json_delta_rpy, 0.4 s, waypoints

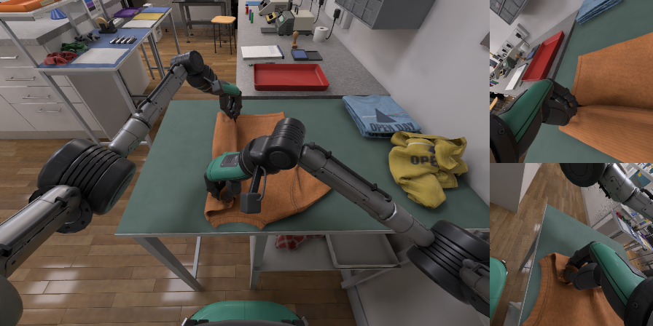R 363 46 930, 1 2 -100, 36 93 3, 0, tips 17 44 122, 21 59 126, 3 55 125, -12 51 122, -28 53 109. L 676 44 929, 2 -3 -100, -62 78 -3, 0, tips 16 -45 122, 24 -56 126, 3 -54 124, -12 -50 122, -28 -52 110. Base. Head 0 44. Camera 121 0 1327, 65 0 -76, 0 -100 0

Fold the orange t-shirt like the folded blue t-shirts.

{"right": {"position": {"x": 0.0, "y": -0.1, "z": 0.1}, "rotation": {"roll": -0.2, "pitch": 0.1, "yaw": 0.1}, "grip": 0.06, "thumb": {"thumb_x": -0.9, "thumb_y": -12.0, "thumb_z": 2.0}, "index": {"index_x": -0.8, "index_y": 4.0, "index_z": -1.0}, "middle": {"middle_x": 1.1, "middle_y": 9.1, "middle_z": 0.0}, "ring": {"ring_x": 0.0, "ring_y": 11.1, "ring_z": 0.0}, "little": {"little_x": 0.0, "little_y": 13.1, "little_z": 0.0}}, "left": {"position": {"x": 0.0, "y": 0.1, "z": 0.0}, "rotation": {"roll": 0.0, "pitch": 0.0, "yaw": -0.1}, "grip": 0.05, "thumb": {"thumb_x": -0.4, "thumb_y": 12.0, "thumb_z": 1.0}, "index": {"index_x": -2.8, "index_y": -6.2, "index_z": -1.0}, "middle": {"middle_x": 0.1, "middle_y": -10.0, "middle_z": 1.0}, "ring": {"ring_x": -0.2, "ring_y": -9.1, "ring_z": 0.0}, "little": {"little_x": -1.0, "little_y": -13.1, "little_z": 0.0}}, "base": {"forward": 0.0, "left": 0.1, "turn_left": 0.0}}
